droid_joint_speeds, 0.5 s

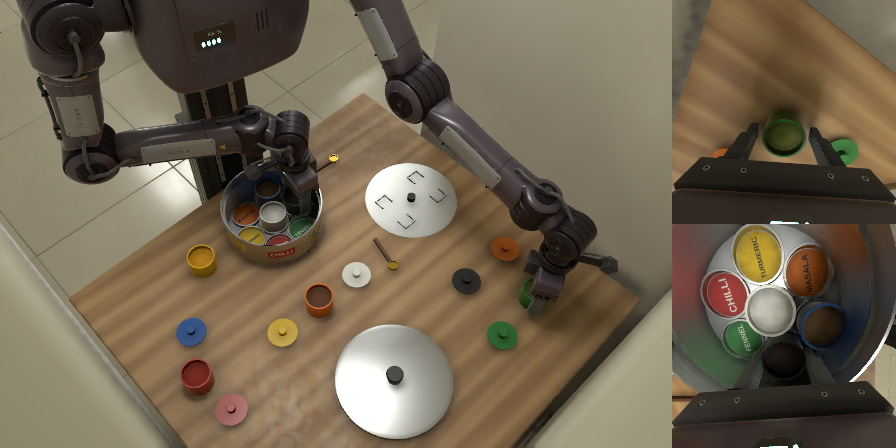R joints -4 13 -77 102 18 -88 143, 158 69 897, -1 0 -100, -99 -11 1, 55. L joints 33 9 15 45 1 -79 24, 581 383 893, -1 0 -100, 67 -75 0, 72. Torso joints 931. Base. Camera 907 -237 2016, -48 26 -84, 47 88 0

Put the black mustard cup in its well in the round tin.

[0.00, -0.01, -0.01, -0.01, 0.00, -0.01, 0.00, 0.41, -0.01, 0.00, 0.00, 0.02, 0.00, -0.01, 0.00, 0.71, 0.000, 0.000, 0.000, 0.000]
